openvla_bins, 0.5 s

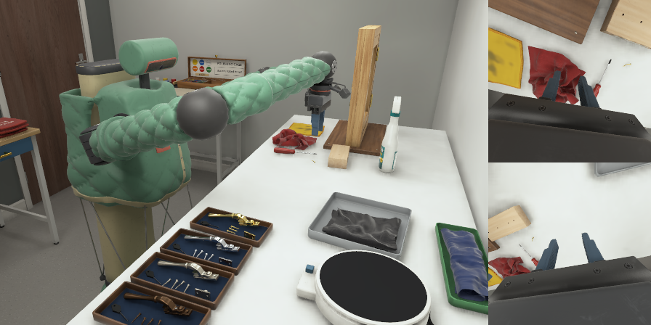R 245 -110 1215, 0 93 38, -45 34 -83, 46. L 302 -188 1571, -1 92 38, -27 37 -89, 35. Base. Camera 558, 0 -92 -39

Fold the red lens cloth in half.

114 110 209 128 127 128 89 145 134 182 128 116 123 80 128 128 128
